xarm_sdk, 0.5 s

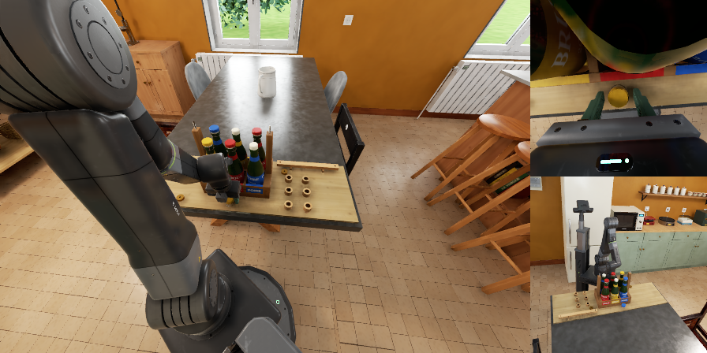R 251 -266 36, 10 -14 -98, -82 -57 0, 52. Base. Head -49 48. Camera -118 -60 617, 44 -50 -74, -75 -66 0
arm.set_servo_cartesian([250.6, -266.0, 36.1, -179.9, -10.1, -54.9])
arm.set_gripper_position(404)
base.move(0.0, 0.0, 0.0)
head.move(-48.9, 48.0)

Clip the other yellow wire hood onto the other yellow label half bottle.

arm.set_servo_cartesian([250.9, -266.1, 35.5, -179.9, -10.1, -54.9])
arm.set_gripper_position(165)
base.move(-0.1, -0.1, 0.0)
head.move(-48.7, 48.0)
